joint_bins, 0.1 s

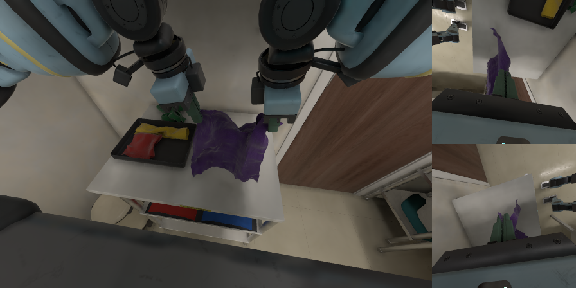R joints 139 21 -91 107 104 -102 -2, 432 -80 301, 17 -20 -97, -98 5 -18, 2. L joints 128 37 -78 115 101 -89 -9, 437 94 303, 18 -22 -96, 98 3 17, 2. Torso joints 432. Base. Head 8 50. Camera 176 11 519, 64 9 -76, 15 -99 0

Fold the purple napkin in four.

127 129 128 130 126 129 126 0 130 126 127 127 129 125 128 6 128 128 128 128 128 128
